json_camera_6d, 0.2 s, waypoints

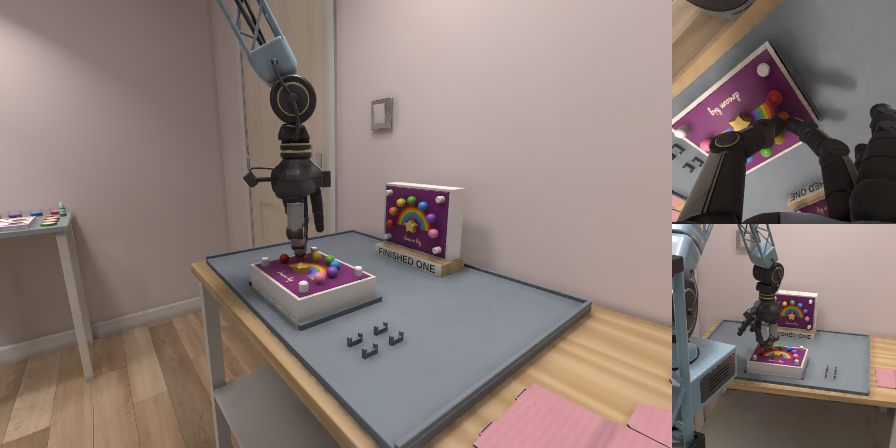R -72 44 654, 2 96 27, 3 -27 96, 0, tips 0 -11 175, 30 114 165, 0 11 178, -30 114 165. Camera 280, -1 -98 -22
{"arm": {"position": [-0.072, 0.044, 0.654], "rotation": [-0.999, 0.009, 0.035, 0.031, -0.273, 0.962], "gripper": 0.000, "thumb": [0.000, -0.011, 0.175], "index": [0.030, 0.114, 0.165], "middle": [0.000, 0.011, 0.178], "ring": [-0.030, 0.114, 0.165]}}

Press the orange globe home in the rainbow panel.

{"arm": {"position": [-0.073, 0.053, 0.655], "rotation": [-0.999, 0.003, 0.034, 0.031, -0.267, 0.963], "gripper": 0.000, "thumb": [0.000, -0.011, 0.175], "index": [0.030, 0.115, 0.164], "middle": [0.000, 0.003, 0.177], "ring": [-0.030, 0.115, 0.165]}}
